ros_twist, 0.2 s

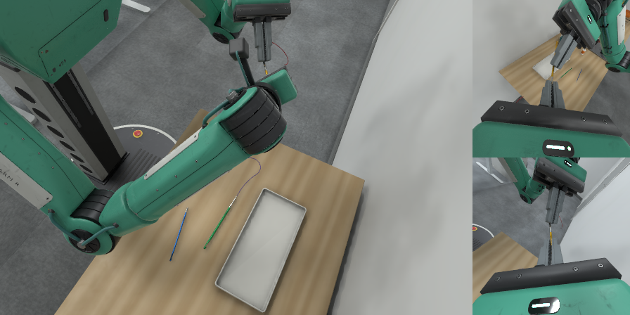R 555 52 324, -18 85 -49, 66 47 58, 4. L 522 113 328, 46 -64 -62, -81 -58 0, 3. Camera 655 -363 754, -16 47 -87, 90 44 7

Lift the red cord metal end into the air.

right_twist: {linear: {x: 0.009, y: 0.004, z: 0.004}, angular: {x: -0.44, y: 0.58, z: -0.01}}
right_gripper: {position: 0.000}
left_twist: {linear: {x: 0.000, y: 0.000, z: 0.000}, angular: {x: 0.00, y: 0.00, z: 0.00}}
left_gripper: {position: 0.000}
